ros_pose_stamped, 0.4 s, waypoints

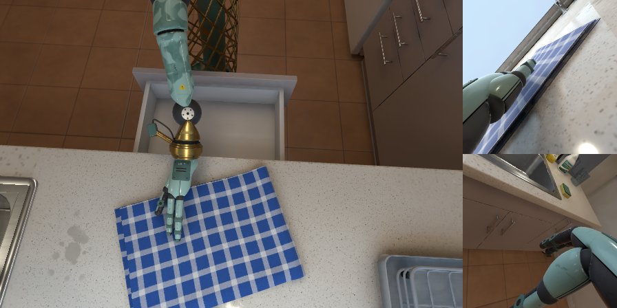R 428 4 1043, 0 0 -100, 100 0 0, 81, tips 13 -10 103, 18 89 104, 3 90 105. L 474 588 871, 27 24 -93, -65 -67 -36, 23, tips 47 -87 63, 22 -118 85, 3 -129 86. Camera 461 728 1457, -23 -24 -94, -74 67 1
right_pose: {position: {x: 0.4275, y: 0.0043, z: 1.0426}, orientation: {x: -0.707, y: -0.708, z: 0.001, w: 0.000}}
right_gripper: {position: 0.0806}
right_thumb: {thumb_x: 0.0126, thumb_y: -0.0103, thumb_z: 0.1033}
right_index: {index_x: 0.0178, index_y: 0.0890, index_z: 0.1043}
right_middle: {middle_x: 0.0034, middle_y: 0.0896, middle_z: 0.1053}
left_pose: {position: {x: 0.4736, y: 0.5878, z: 0.8713}, orientation: {x: -0.909, y: 0.374, z: -0.078, w: 0.165}}
left_gripper: {position: 0.0235}
left_thumb: {thumb_x: 0.0468, thumb_y: -0.0872, thumb_z: 0.0626}
left_index: {index_x: 0.0218, index_y: -0.1178, index_z: 0.0848}
left_middle: {middle_x: 0.0032, middle_y: -0.1287, middle_z: 0.0856}

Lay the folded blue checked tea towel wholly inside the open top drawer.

right_pose: {position: {x: 0.4275, y: 0.0043, z: 1.0426}, orientation: {x: -0.707, y: -0.708, z: 0.000, w: 0.000}}
left_pose: {position: {x: 0.4692, y: 0.5896, z: 0.8608}, orientation: {x: -0.909, y: 0.374, z: -0.078, w: 0.166}}
left_gripper: {position: 0.0241}
left_thumb: {thumb_x: 0.0474, thumb_y: -0.0872, thumb_z: 0.0622}
left_index: {index_x: 0.0225, index_y: -0.1205, index_z: 0.0812}
left_middle: {middle_x: 0.0033, middle_y: -0.1289, middle_z: 0.0854}
